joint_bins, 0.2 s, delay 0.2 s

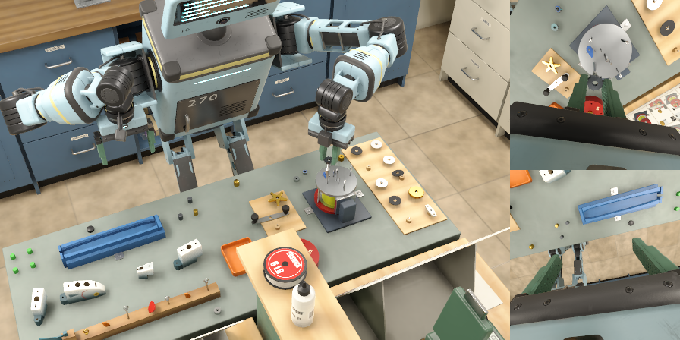R joints 144 66 -82 117 -64 115 -123, 374 -332 288, 0 -1 -100, -1 -100 1, 110. L joints 139 36 -101 99 -71 90 6, 501 169 188, 0 0 -100, 82 57 0, 23. Torso joints 414. Base. Camera 1603 -481 1424, -65 26 -71, 39 92 -2

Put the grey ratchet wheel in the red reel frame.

128 128 128 128 128 128 128 255 127 128 128 129 127 127 129 0 128 128 128 128
